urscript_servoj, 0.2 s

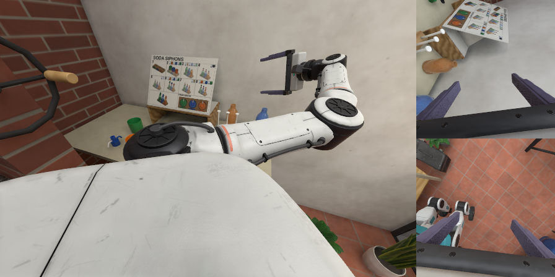R joints 18 109 14 128 -55 102 -138, 264 -352 298, 0 0 -100, 0 -100 0, 128. L joints 90 2 76 48 33 68 -21, 473 714 355, -36 88 -31, -9 29 95, 128. Torso joints 311. Base. Head 79 38. Camera 86 85 532, 15 77 -62, 98 -19 0
servoj([0.3128, 1.9019, 0.2457, 2.2400, -0.9557, 1.7863, -2.4161]) # right
rq_move(0) # right
servoj([1.5793, 0.0413, 1.3322, 0.8394, 0.5795, 1.1800, -0.3661]) # left
rq_move(0) # left
set_torso([0.311])
set_base([0.000, 0.000, 0.0000])
set_head([1.3800, 0.6690])

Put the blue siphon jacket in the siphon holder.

servoj([0.3120, 1.9030, 0.2467, 2.2392, -0.9548, 1.7859, -2.4167]) # right
servoj([1.6237, 0.0564, 1.3776, 0.8382, 0.5796, 1.2580, -0.3586]) # left
set_base([0.000, 0.000, -0.0001])
